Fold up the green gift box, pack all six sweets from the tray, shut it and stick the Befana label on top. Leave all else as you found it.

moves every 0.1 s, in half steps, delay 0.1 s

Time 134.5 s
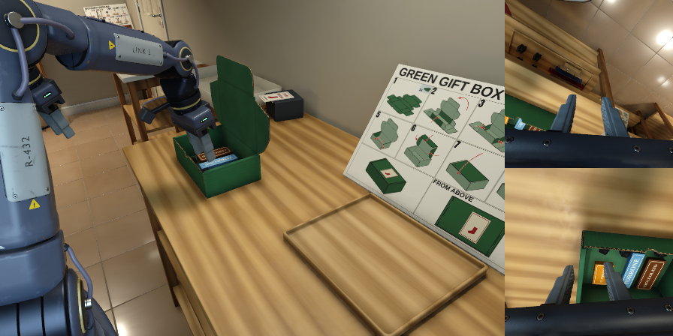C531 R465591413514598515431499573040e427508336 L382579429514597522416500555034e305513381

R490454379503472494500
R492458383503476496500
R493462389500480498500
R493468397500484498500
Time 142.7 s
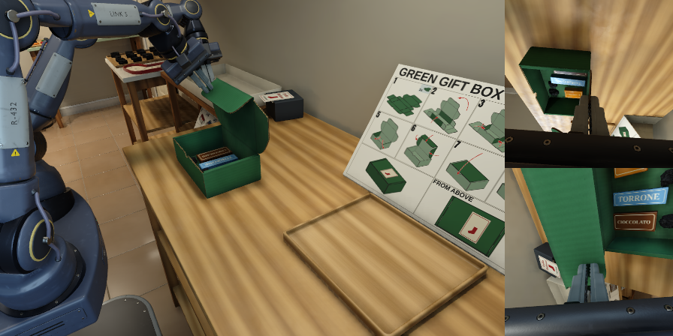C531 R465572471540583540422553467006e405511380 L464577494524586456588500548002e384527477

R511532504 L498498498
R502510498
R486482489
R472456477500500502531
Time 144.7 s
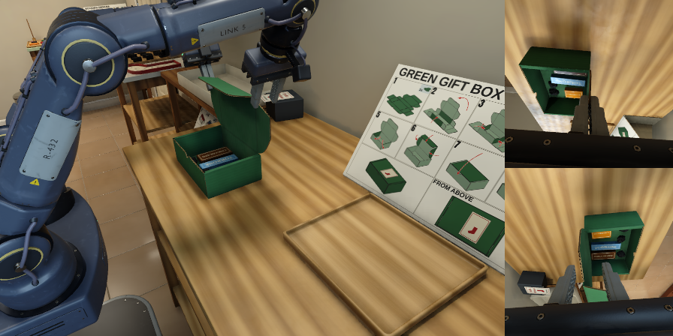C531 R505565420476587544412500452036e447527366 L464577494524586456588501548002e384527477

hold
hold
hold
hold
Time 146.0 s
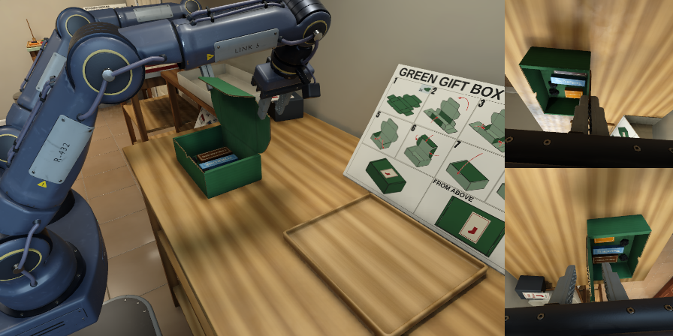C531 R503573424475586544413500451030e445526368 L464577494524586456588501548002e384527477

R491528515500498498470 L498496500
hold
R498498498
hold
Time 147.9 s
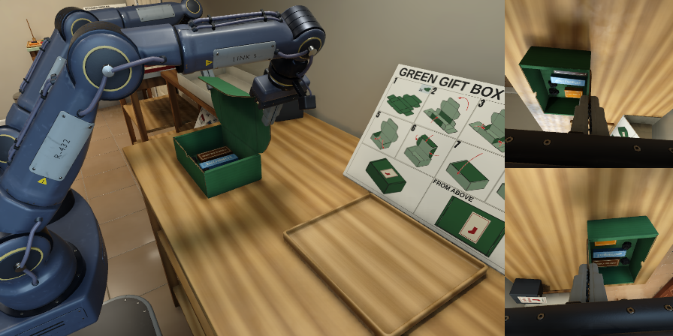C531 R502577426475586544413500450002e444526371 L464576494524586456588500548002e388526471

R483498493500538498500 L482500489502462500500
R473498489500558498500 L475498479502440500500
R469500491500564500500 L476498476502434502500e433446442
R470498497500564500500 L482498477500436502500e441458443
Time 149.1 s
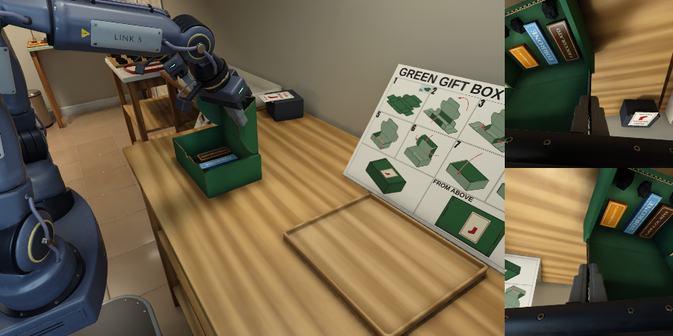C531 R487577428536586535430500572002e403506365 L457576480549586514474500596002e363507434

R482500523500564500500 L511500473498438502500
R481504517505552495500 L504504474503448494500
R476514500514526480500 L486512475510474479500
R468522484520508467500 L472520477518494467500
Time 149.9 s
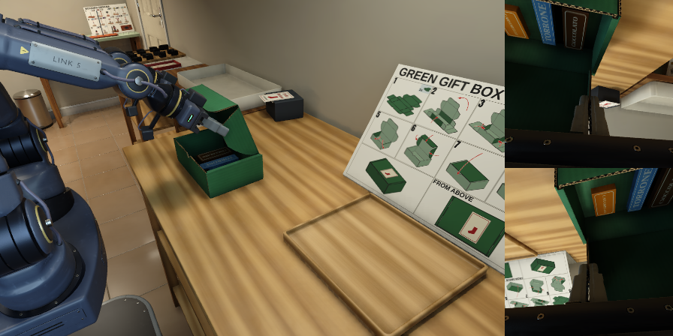C531 R476584427572559536458496591002e375509374 L451584471568559544444504582002e354511409

R484528487513494470500 L479526490519506475500
R488524490508494475500 L483524495518508479500
R492520490506494479500 L486520498515508484500
R493514493503494484514 L488514498510506490500
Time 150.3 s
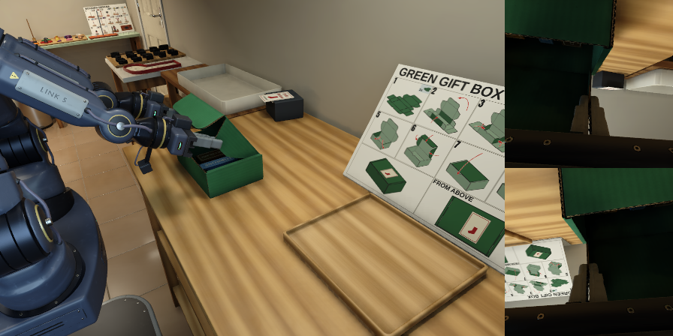C531 R474589424581540544453497588002e373512380 L448589470579540547448501586002e356510412

R497506495501496492512
hold
hold
hold
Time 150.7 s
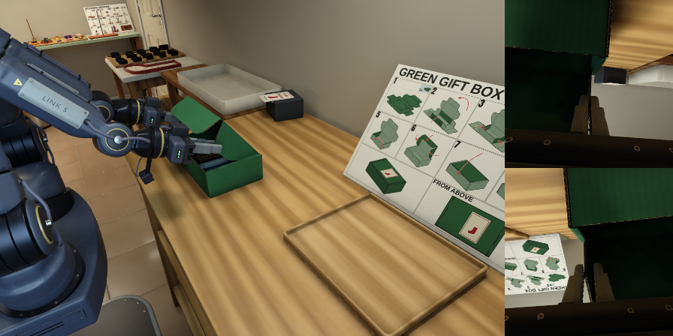C531 R473590424581537546451499587016e374512381 L447590470580537547449501586002e357510412

hold
hold
hold
hold
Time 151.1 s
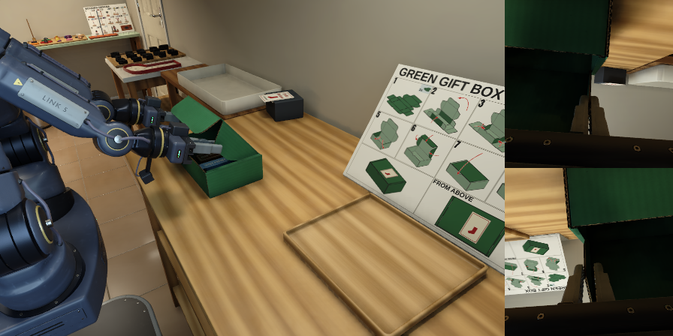C531 R473590424581537545452499587014e374512381 L447590470580537547449501586002e357510412

hold
R485498491494500511500
R454498472480500531500
R440488459469492537500
R454466460462474522500
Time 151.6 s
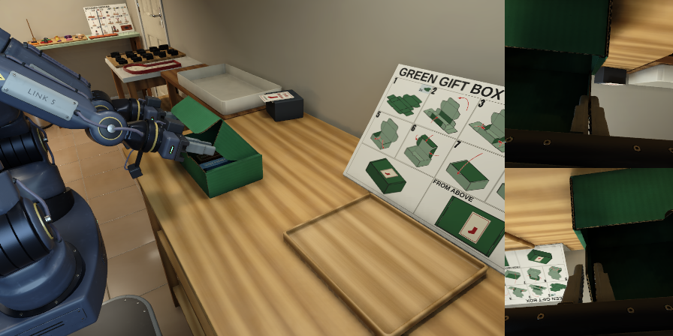C531 R466589419572555542450501586014e369509366 L447590470580537547449501586002e357510412

R476450465458458507500
R487446471455450500500
R490450486456450498540e542498408
R491458507458450497540e537498460
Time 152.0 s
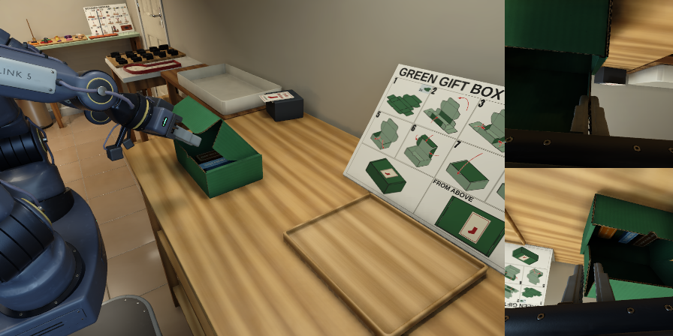C531 R462579414556570544424522561014e376507340 L447590470580537547449501586002e357510413

R491468531458450497540e543494497
R491478551458450497540e548490530
R493484564458450497529e543490558
R492486568460452497500e534492575
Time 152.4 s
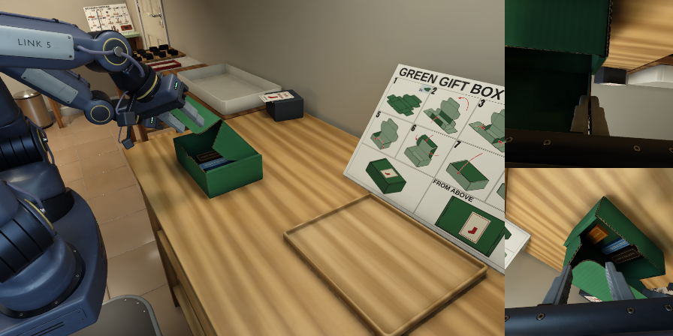C531 R460574423542582538409537520054e385505345 L447590470580537547449501586002e356510412

R490486567462452497500e526496584
R490486569462450497500
R492488570460450497500
R492488570460450497500
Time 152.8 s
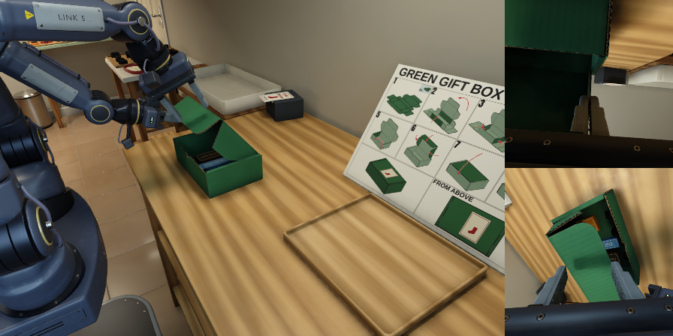C531 R459571438532591525411538476060e390505364 L447590470580538547449500586002e356510412

R494490560466458498500
R497494532482476499500
R499498508
hold
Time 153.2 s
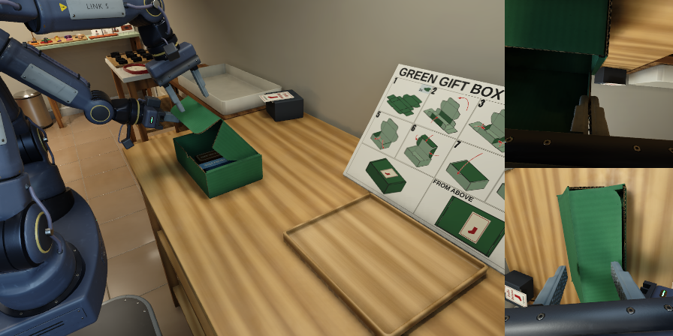C531 R458570446529594516418533453060e393508375 L447590470580538547449501586002e356510412

hold
R498500500500500500500
hold
R500514498500498500500
R504530499
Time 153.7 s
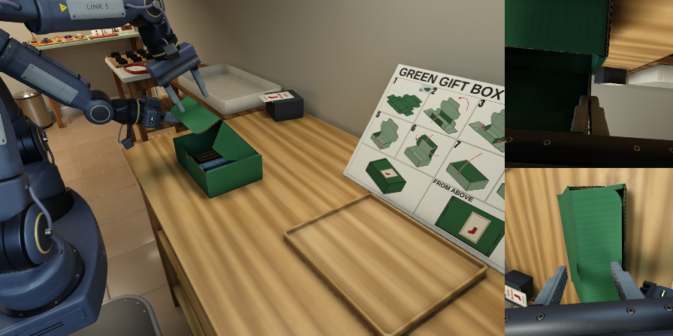C531 R458570446528594516418533453060e393508375 L447590470580538547449501586002e356510412

R502534498500498500500
R494526497 L500500500498500500514
L500500500498500500512
R496504497
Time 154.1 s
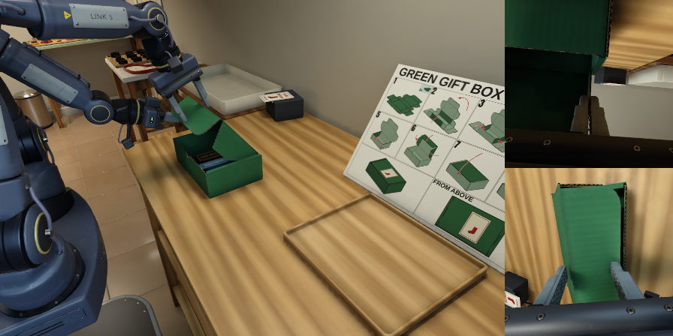C531 R458577446528594517419533452060e394508376 L447590470580538547449501586010e357510412

hold
hold
hold
hold
hold
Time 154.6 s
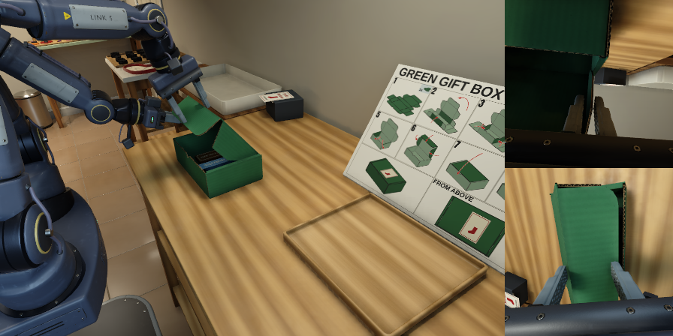C531 R458577446528595517419533452060e394508376 L447590470580538546449501586014e357510413

L496498497
L478500486496500510500
L454502472489498518500
L453506476488504522500
L473512491490512525500
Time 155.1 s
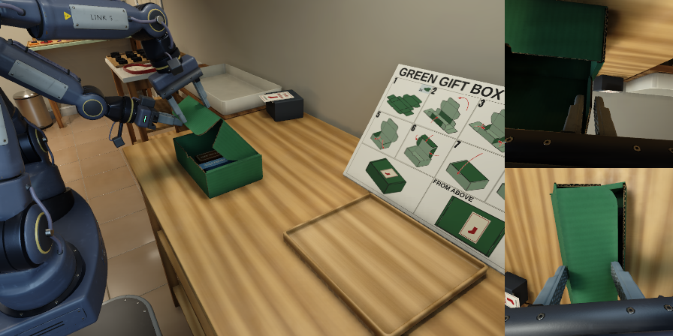C531 R458577445528594517419533452060e394508376 L440590466576549543450501587014e346509411

L494520513490518525500
L506524523490524523500
R500506500500500498500 L509524530490528521500
R502512500503500496500 L509522528493528519500
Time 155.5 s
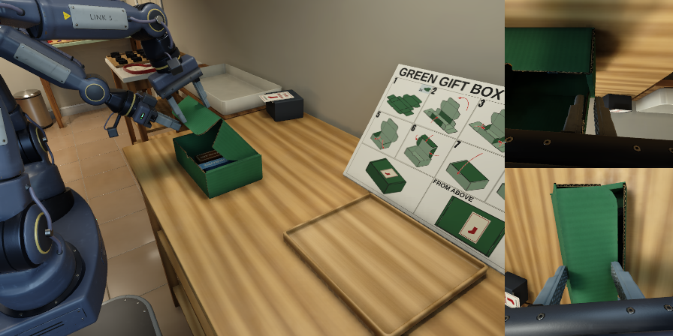C531 R459577446528594517419533452060e394508376 L440595469572563529463500593014e345505427

R502516500503500494500 L505518519496518511500
R500520500503500492500 L503518509
R498526498506500489500e482500501 L500518498
R498532498508500487500e478500498 L498516498
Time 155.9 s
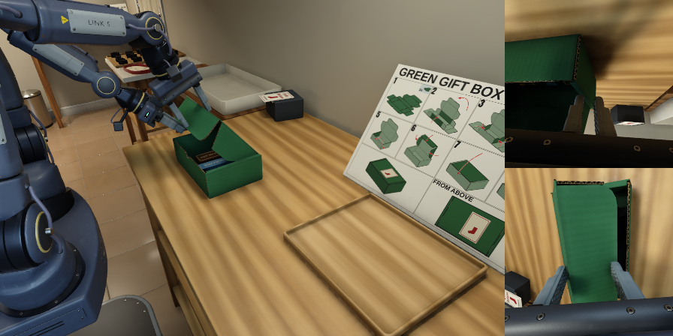C531 R459581446534592520421540453060e391508375 L442600473570568520473500596014e347505447

R498534498508500487500e480502501 L498508498
R498538498508500487500
R500540498508500487500
R502538500506500489500
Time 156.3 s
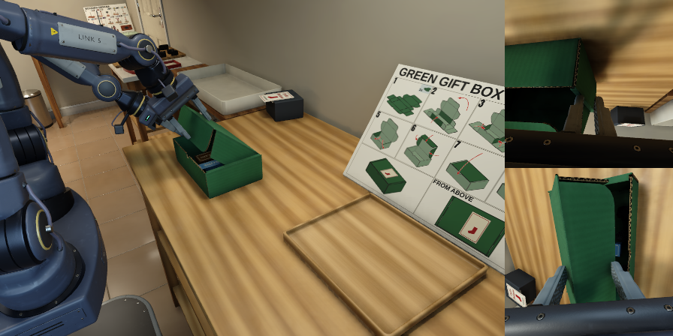C531 R459588446542587525425549456061e388508375 L442601473571568520473500596014e347505447

R500542498
R497546495
R495548493489500514496
R500532498488500522500 L498500502
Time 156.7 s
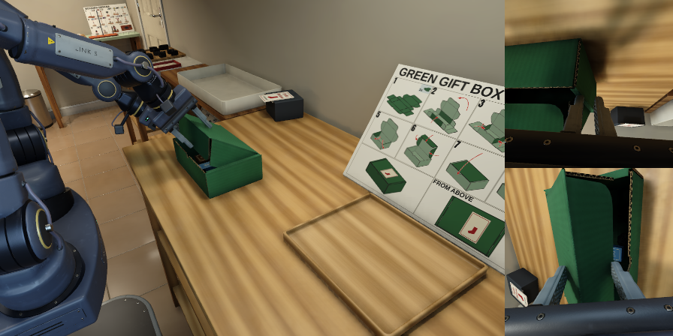C531 R459595446545585526427552456060e387509379 L442601473571568520473500596014e347505447

R500520498485500526500 L499480518506504501500
R496516497483500530527 L499452540516510503500
R487516494480500531500 L510448563528518501500
R482518489482500531500 L521464577540526501500
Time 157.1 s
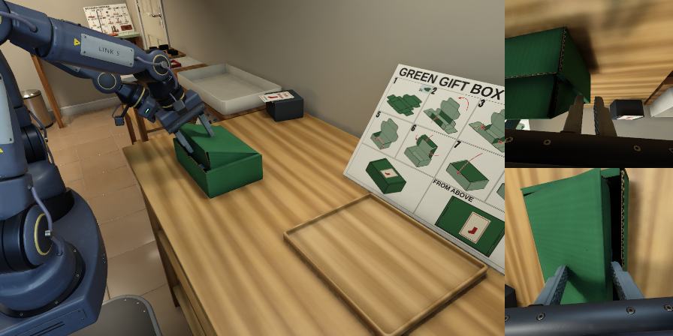C531 R458598446527595516418532452060e396510382 L442594481572566522480489597014e343505450

R482516489485498526500 L530478582544528502500
R486512489488500520500 L532480574542526503500
R489508492491500517500e515510521 L535482569540524501516
R493508495491500515500e515510521 L538484563540526501500
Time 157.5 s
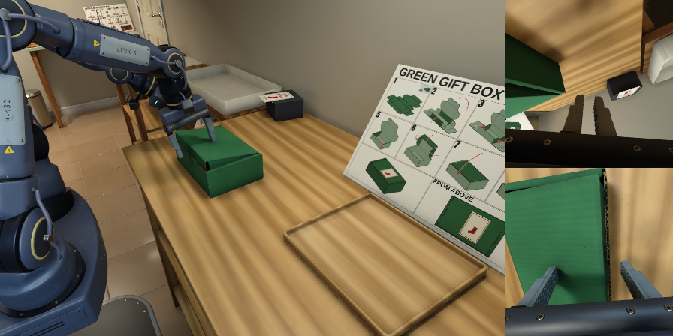C531 R455601444512599508415515450088e401512385 L450589497576560527500459591014e346507460

R493510495491500515500e519512519 L544486564542526501500
R493512495492500513500 L550486565544526502500
R493518495492500511500 L557486569546530502500
R493520495 L559486569546530502500
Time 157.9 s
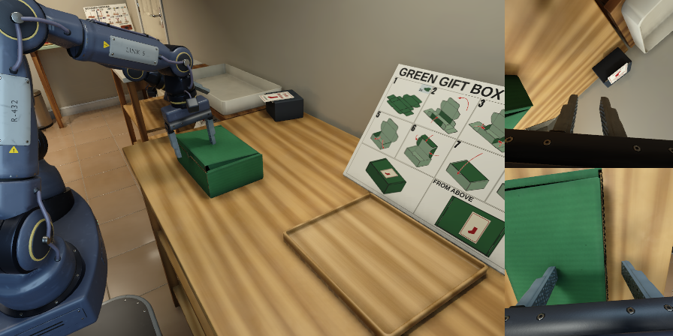C531 R455601444506600504414507449088e403513387 L461587511581552529518432571030e353512472

R493516495 L559488569546530502500
R493498495 L560488563546530502500
R493474495 L558488565548530502500
R497438493 L559490561546530502500
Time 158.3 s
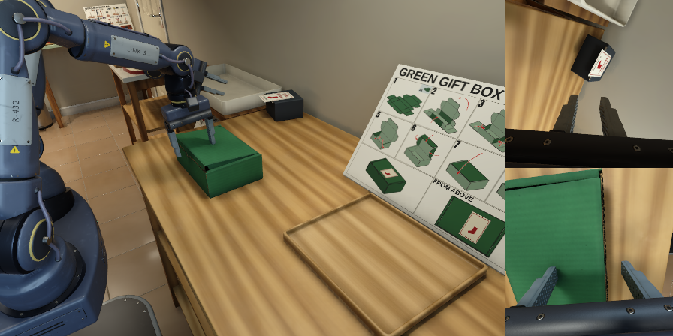C531 R455599444505600502414505449088e403513387 L474585526586544526533413537030e357523488

R504414490 L555496556542526501500
R522420479 L554514552533518500500e519592580
R543440463 L560536539521512497500e541586558
R562464446500500502500 L563562525509506497500e559574535
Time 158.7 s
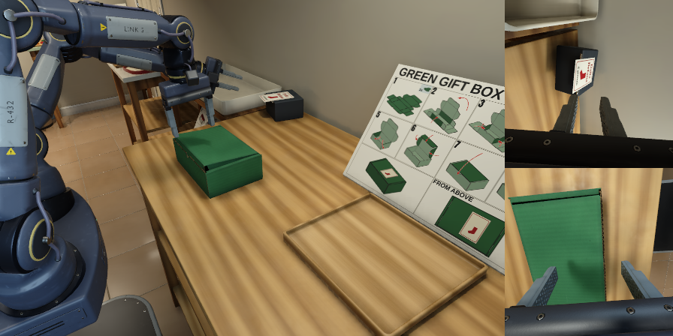C531 R459584440504600502414504449088e405511381 L486588537589538523537408511030e361542507

R574478438 L558572516e564560517
R581484433 L536548504e544534504
R581484431 L513516498500500500500e518512499
R579484432
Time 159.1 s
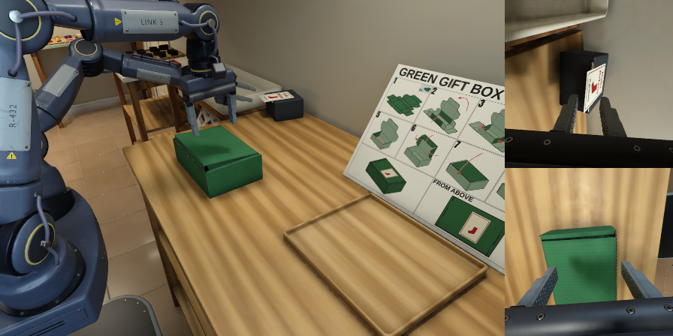C531 R476580426503600502414503449088e413511377 L494598540590537523536407509030e369550509

R571484441e537510498
R543492465
R512498488
R498498498
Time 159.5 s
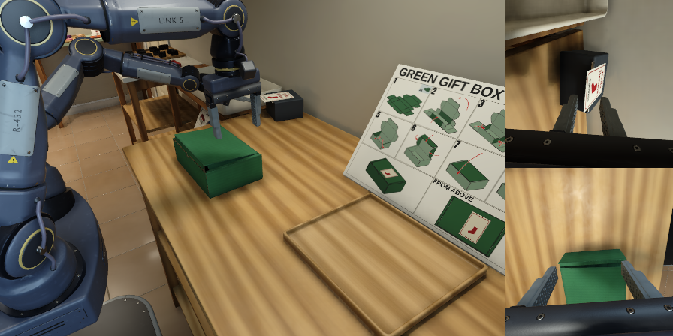C531 R486578418502600502414503449088e417512376 L494598540590538523536407509030e369550509

L499498496
hold
hold
hold
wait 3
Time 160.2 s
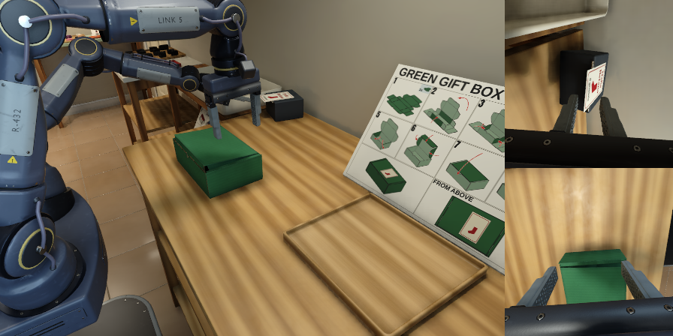C531 R486578418503600502414503449088e417512376 L494598539590538523536407509030e369550509

R464510518
R428520538
R411522548
R413522546
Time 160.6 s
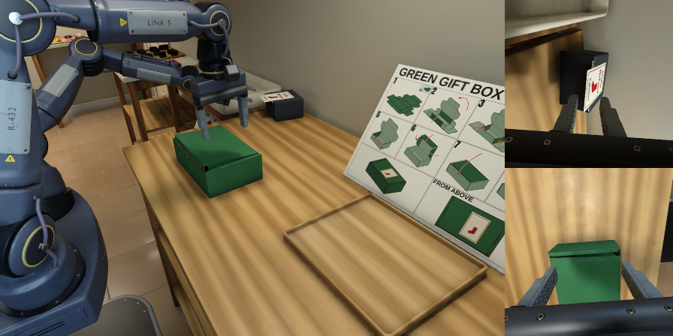C531 R476581424503600502414503449088e414511376 L494598539590538523536407509030e369550509

R413524546e459494511 L499498496
R415524544e459498515
R417526545e463500516
R422532541e469502517
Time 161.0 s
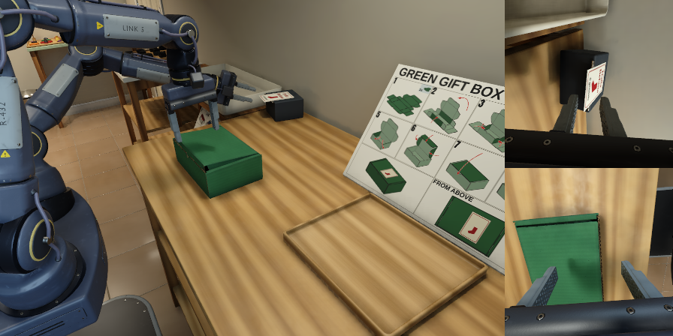C531 R456587435503600502414504449088e403510378 L494598539590538523536407509030e369550508

R443554527e480504521
R470570509e492506523
R486562500
R494538497
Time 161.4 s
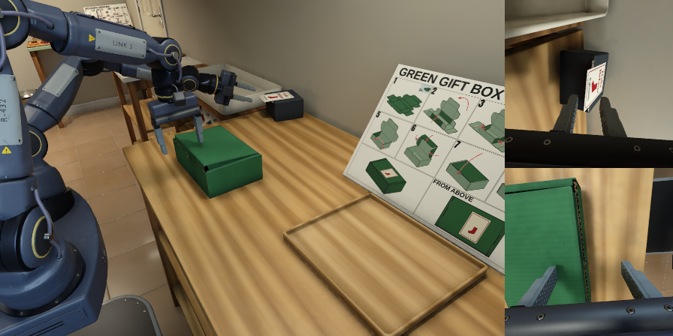C531 R448600439503600501414503449088e400511382 L494598539590538523536407509030e370549508

R498522498
R497524495
R497530495
R497532495
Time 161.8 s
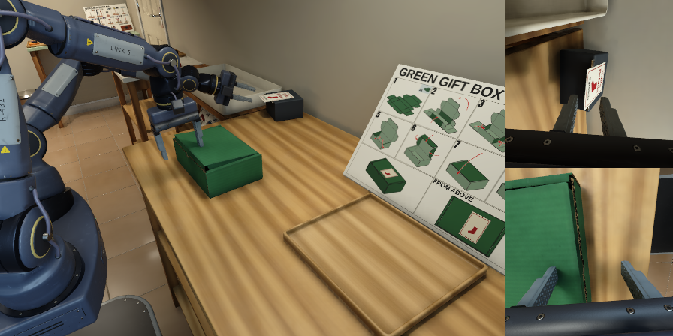C531 R448600439506600504414507449087e399510382 L494598539590537523536407509030e370550508

R497534495
R497536495
hold
hold
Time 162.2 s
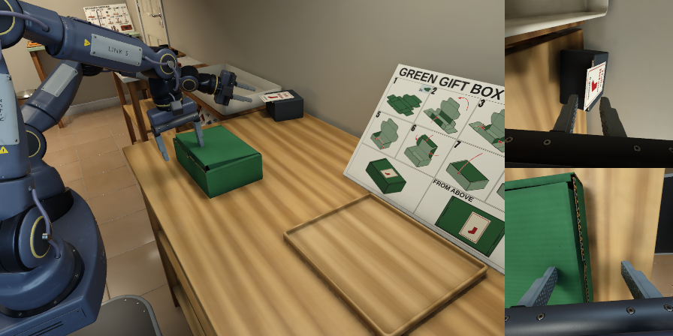C531 R448601440508599505414510450088e399510381 L494598539590537523536407509030e370550508

hold
R493516493
R495498495
R497480495
R497466495 L498494498
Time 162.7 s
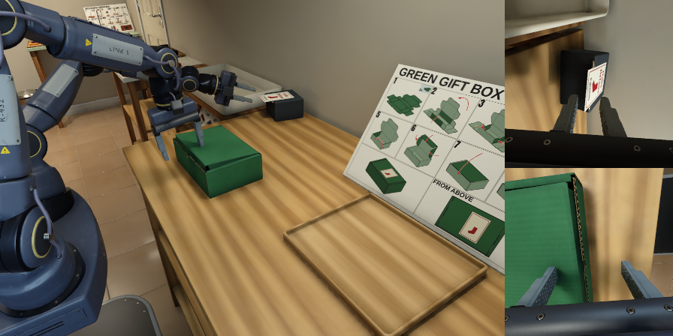C531 R448600440506600503414507449088e400510381 L494599539590538523537407509030e370550508

R497470495
hold
hold
hold
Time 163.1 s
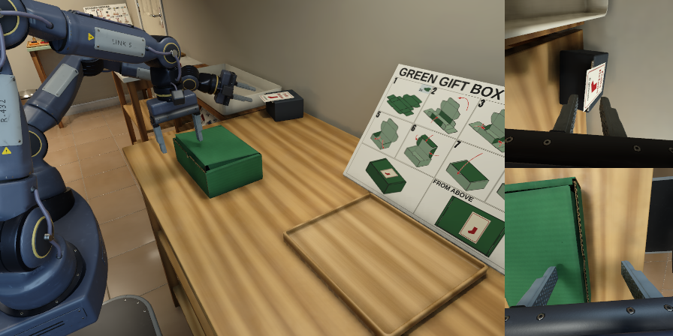C531 R448596440503600502414504449088e400510380 L494598539590538523536407509030e369550508

hold
hold
R501498496
hold
hold
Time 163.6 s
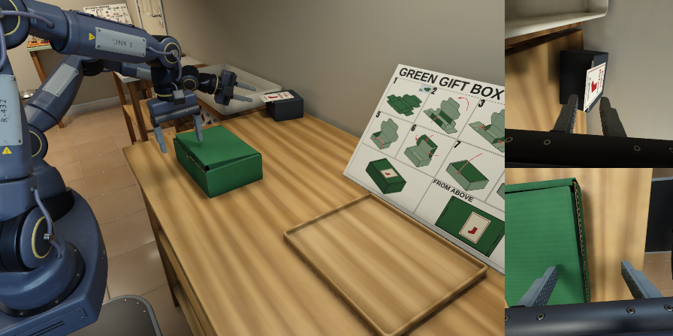C531 R448595439503600502414503449088e400510380 L494598539590538523536407509030e370550508

hold
L464472484500500500484
L432450468496498499500
L427454455482488499500
L436480446467480500500
